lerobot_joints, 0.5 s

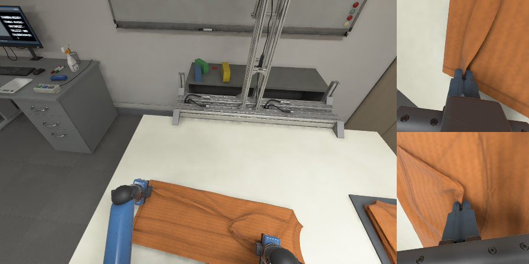R joints 2 -38 133 -4 -71 -79, 298 -238 31, 41 -8 -91, -89 19 -42, 3. L joints 7 -5 106 11 -68 -109, 526 229 28, 56 -11 -82, -81 17 -57, 5. Torso joints 637. Base. Head 0 45. Camera 112 0 815, 71 0 -71, 0 -100 0
{"right_j1.pos": 1.8, "right_j2.pos": -38.0, "right_j3.pos": 133.1, "right_j4.pos": -4.4, "right_j5.pos": -70.7, "right_j6.pos": -79.0, "right_grip.pos": 3, "left_j1.pos": 6.8, "left_j2.pos": -4.9, "left_j3.pos": 106.2, "left_j4.pos": 11.0, "left_j5.pos": -68.4, "left_j6.pos": -109.4, "left_grip.pos": 5, "t1.pos": 636.5, "forward.pos": 0.0, "left.pos": 0.0, "turn_left.pos": 0.0, "pan.pos": -0.1, "tilt.pos": 45.1}

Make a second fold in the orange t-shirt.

{"right_j1.pos": 1.7, "right_j2.pos": -37.9, "right_j3.pos": 133.7, "right_j4.pos": -4.4, "right_j5.pos": -71.3, "right_j6.pos": -79.0, "right_grip.pos": 33, "left_j1.pos": 6.8, "left_j2.pos": -5.3, "left_j3.pos": 106.7, "left_j4.pos": 11.1, "left_j5.pos": -68.2, "left_j6.pos": -109.5, "left_grip.pos": 32, "t1.pos": 636.5, "forward.pos": 0.0, "left.pos": 0.0, "turn_left.pos": 0.0, "pan.pos": -0.1, "tilt.pos": 45.1}
